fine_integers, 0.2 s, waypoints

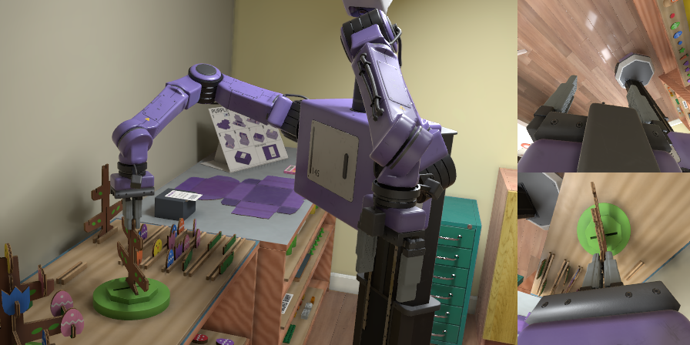R 532 -231 1003, 0 0 -100, 100 2 0, 10. L 333 484 1149, 0 0 -100, 0 -100 0, 94. Base. Camera 922 1194 1560, -44 -86 -27, -90 44 6
53168,-23120,100324,-21993,-22407,51,998,33269,48359,114938,31416,1,10,9400,0,0,0

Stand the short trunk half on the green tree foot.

53211,-23108,100312,-21983,-22402,70,2426,33302,48355,114918,31418,8,7,9400,0,0,-1
